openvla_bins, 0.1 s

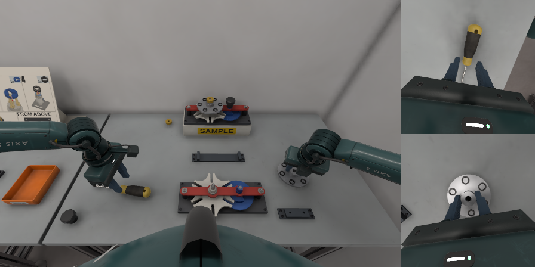R 327 126 630, 12 48 87, 91 29 -29, 34. L -241 147 555, 10 70 71, -15 71 -68, 38. Base. Head 0 46. Camera 564, 0 -70 -72

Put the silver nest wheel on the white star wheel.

127 121 121 128 128 128 0 129 119 121 128 128 128 88 128 128 128 128 128
